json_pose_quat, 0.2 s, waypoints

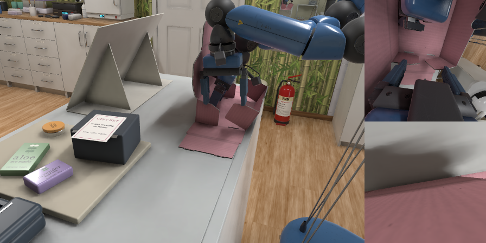R 559 50 19, 35 -1 -94, -2 -100 0, 94. L 503 196 88, -14 0 -99, -99 3 14, 93. Base. Camera 379 935 381, 28 -85 -44, -94 -33 3
{"right": {"position": [0.559, 0.050, 0.019], "rotation": [0.002, 0.984, -0.012, 0.180], "gripper": 0.094}, "left": {"position": [0.503, 0.196, 0.088], "rotation": [0.049, 0.694, -0.717, -0.050], "gripper": 0.093}, "base": [0.000, 0.000, 0.000]}

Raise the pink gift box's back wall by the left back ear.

{"right": {"position": [0.559, 0.049, 0.003], "rotation": [0.003, 0.985, -0.011, 0.173]}, "left": {"position": [0.508, 0.197, 0.077], "rotation": [0.045, 0.694, -0.717, -0.045], "gripper": 0.065}}
